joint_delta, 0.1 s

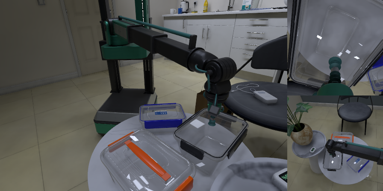R joints -37 84 246 219 0 -84 37, 801 566 138, 0 0 -100, 0 -100 0, 40. Torso joints 383. Camera 1295 444 491, -87 -20 -44, -19 98 -6

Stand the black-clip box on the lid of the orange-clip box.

R500491502502500509500460
